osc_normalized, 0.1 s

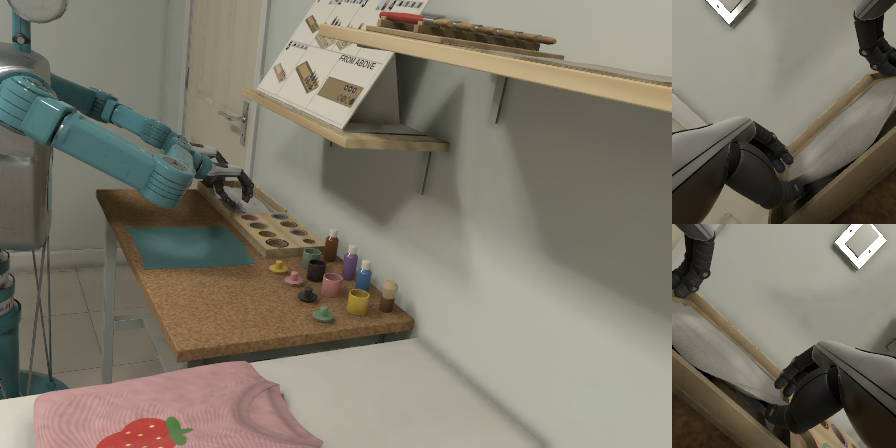R 621 -71 49, 45 0 -90, 90 0 45, 23, tips 15 28 124, 21 66 125, 4 66 125. L 621 122 50, 45 -1 -89, -89 1 -45, 23, tips 15 -28 124, 21 -66 125, 4 -66 125. Base. Camera 4 -1597 563, 50 81 -32, 87 -48 15

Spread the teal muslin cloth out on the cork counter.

[-0.038, -0.005, 0.032, 0.000, 0.036, 0.000, 0.52, 0.000, 0.000, 0.000, 0.000, 0.000, 0.000, 0.000, 0.000, 0.000, -0.039, -0.005, 0.030, 0.001, 0.036, 0.000, 0.52, 0.000, 0.000, 0.000, 0.000, 0.000, 0.000, 0.000, 0.000, 0.000, 0.000, 0.000, 0.000]
